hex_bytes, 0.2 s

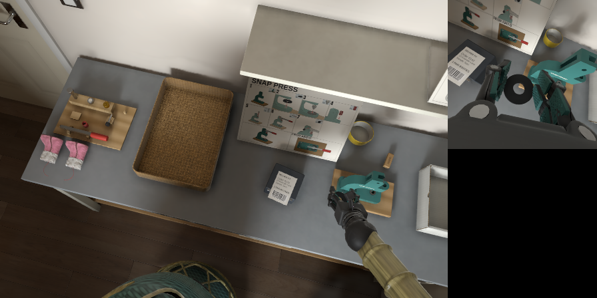R 411 1162 272, 8 74 67, 99 1 -13, 53. Base. Camera 1370, 1 94 35, 100 -1 0

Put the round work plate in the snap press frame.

7A996982290C8356E6952800800800
